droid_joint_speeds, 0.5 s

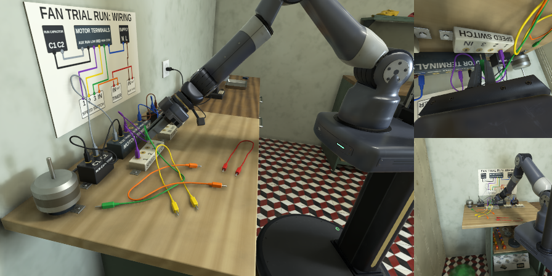R joints 7 63 74 100 19 -118, 734 -7 74, 71 24 -66, -32 95 0, 10. Torso joints 542. Base. Camera 649 649 388, -12 -89 -44, -99 10 6

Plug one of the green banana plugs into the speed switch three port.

[0.00, 0.08, -0.04, 0.08, 0.02, -0.08, 1.00, 0.000, 0.000, 0.000, 0.000]
